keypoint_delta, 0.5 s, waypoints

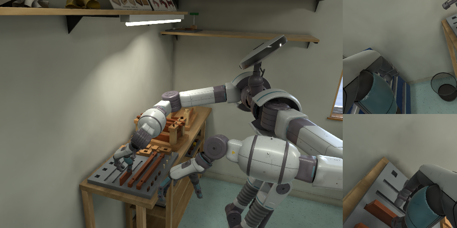R -238 817 1222, 7 98 20, -94 0 33, 22, tips 21 37 153, 30 79 155, 5 79 154. L 53 653 811, 0 100 0, 100 0 2, 119, tips 22 14 152, 30 -130 154, 6 -130 154. Base. Camera 920, 1 37 93, 100 -2 0

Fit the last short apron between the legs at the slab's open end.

R501532508489501502510501495t500505500i500493500m500495500 L500501499499499500499499500 B500500500
